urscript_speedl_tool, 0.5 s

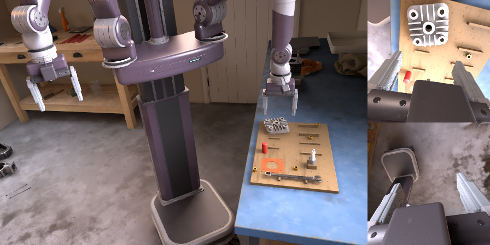R -394 341 762, 0 100 0, -93 0 -37, 94. L 282 585 981, 0 100 0, 96 0 -27, 90. Base. Camera 706, -7 51 86, 99 13 0

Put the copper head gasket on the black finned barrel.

speedl(in_tool([0.000, 0.001, 0.000, 0.00, 0.00, 0.00]), a=5) # right
rq_move(0) # right
speedl(in_tool([-0.256, -0.027, 0.061, 0.00, 0.01, 0.00]), a=5) # left
rq_move(11) # left
set_base([0.000, 0.000, 0.000])
